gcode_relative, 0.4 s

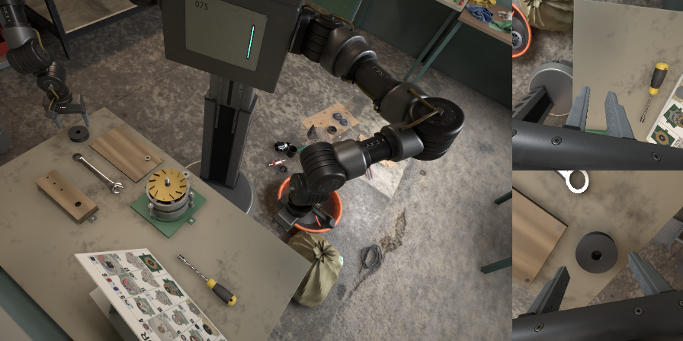R 266 -486 68, 0 0 -100, 48 -88 0, 80. L 480 320 232, 0 -1 -100, 88 -48 1, 22. Base. Camera 860 194 973, -58 0 -81, -25 95 18

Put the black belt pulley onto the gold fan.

T1 G91 G1 X0.0 Y0.5 Z-26.8
